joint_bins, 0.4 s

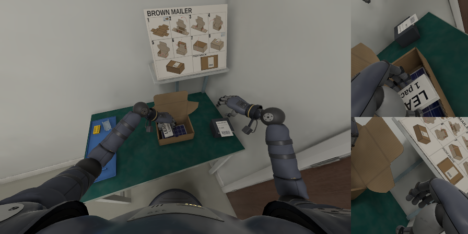R joints 6 30 6 114 61 -60 -38, 544 -256 996, 46 16 -87, 63 63 45, 50, tips 15 14 125, 21 79 126, 4 79 125, -12 80 122, -28 82 109. L joints 29 21 -36 94 58 -74 -37, 501 47 872, 0 -4 -100, -29 96 -4, 45, tips 15 -14 124, 21 -73 125, 4 -73 125, -12 -73 122, -27 -69 109. Torso joints 765. Base. Head 0 52. Camera 125 0 1469, 62 0 -79, 0 -100 0

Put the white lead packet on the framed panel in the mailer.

128 128 128 128 128 128 128 133 128 128 128 128 128 128 128 128 128 128 128 128 128 128 128 152 98 114 86 123 133 116 80 128 128 128 128 128 128 128 128 128 128 128 128 128 128 128 128 128 128 128 128 128
